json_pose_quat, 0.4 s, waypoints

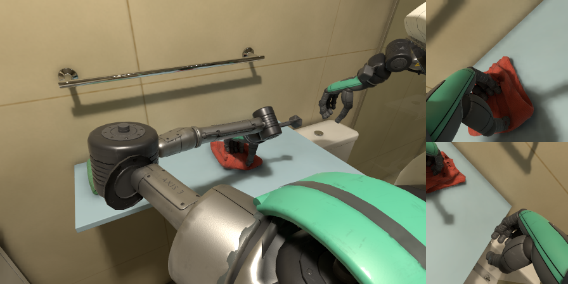R 436 -279 141, 0 -1 -100, 98 19 -1, 24, tips 15 27 124, 21 66 125, 4 66 126, -13 67 122, -28 69 110. L 516 -20 26, 12 -1 -99, -99 11 -12, 47, tips 15 -15 124, 21 -74 126, 4 -80 125, -12 -75 121, -28 -76 109. Base. Camera 7 336 467, 76 -37 -54, -44 -90 0
{"right": {"position": [0.436, -0.279, 0.141], "rotation": [0.002, 0.635, 0.772, -0.007], "gripper": 0.024, "thumb": [0.015, 0.027, 0.124], "index": [0.021, 0.066, 0.125], "middle": [0.004, 0.066, 0.126], "ring": [-0.013, 0.067, 0.122], "little": [-0.028, 0.069, 0.110]}, "left": {"position": [0.516, -0.020, 0.026], "rotation": [0.040, -0.666, 0.744, -0.045], "gripper": 0.047, "thumb": [0.015, -0.015, 0.124], "index": [0.021, -0.074, 0.126], "middle": [0.004, -0.080, 0.125], "ring": [-0.012, -0.075, 0.121], "little": [-0.028, -0.076, 0.109]}, "base": [0.000, 0.000, 0.000]}

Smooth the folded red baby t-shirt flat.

{"right": {"position": [0.437, -0.278, 0.141], "rotation": [0.003, 0.633, 0.774, -0.006], "thumb": [0.015, 0.028, 0.124], "ring": [-0.013, 0.066, 0.122]}, "left": {"position": [0.522, -0.021, 0.026], "rotation": [0.040, -0.666, 0.743, -0.045], "gripper": 0.061, "thumb": [0.015, -0.006, 0.123], "index": [0.021, -0.082, 0.125], "middle": [0.004, -0.086, 0.125], "ring": [-0.012, -0.082, 0.121], "little": [-0.028, -0.084, 0.109]}}
